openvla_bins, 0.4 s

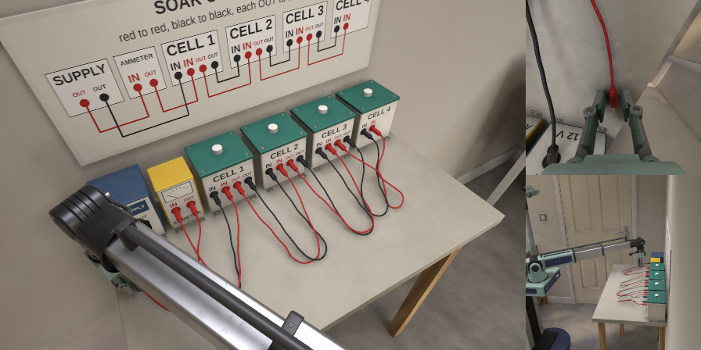R -264 218 662, 6 70 72, -64 58 -51, 25. Base. Camera 629, -6 -70 -72

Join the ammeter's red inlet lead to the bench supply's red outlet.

128 129 129 128 128 128 5 128 128 128
